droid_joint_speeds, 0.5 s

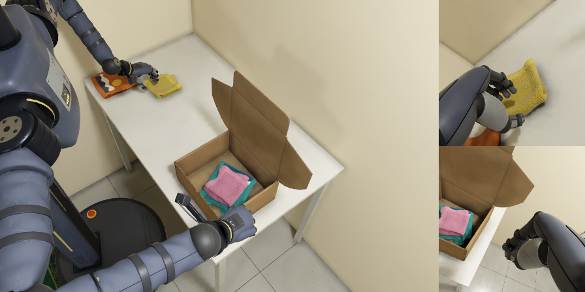R joints 103 91 -121 109 103 -32 -11, 477 -386 1084, 1 22 -97, 94 34 9, 0, tips 13 41 124, 22 49 125, 4 51 125, -13 51 121, -28 53 109. L joints 8 74 -73 108 -25 -54 125, 356 432 845, 15 8 -99, -89 -43 -17, 38, tips 15 -21 125, 21 -73 125, 4 -73 126, -13 -73 121, -28 -76 109. Torso joints 864. Base. Camera 347 -730 1933, 16 56 -81, 96 -27 0

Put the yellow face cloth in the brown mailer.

[0.00, 0.00, 0.00, 0.00, 0.00, 0.00, 0.00, 1.00, 0.000, 0.000, 0.000, 0.000, 0.000, 0.000, 0.000, 0.000, 0.000, 0.000, 0.000, 0.000, 0.000, 0.000, 0.000, 0.00, -0.12, 0.01, -0.18, 0.06, 0.08, -0.02, 0.61, 0.000, 0.000, 0.000, 0.000, 0.000, 0.000, 0.000, 0.000, 0.000, 0.000, 0.000, 0.000, 0.000, 0.000, 0.000, 0.000, 0.000, 0.000, 0.000]
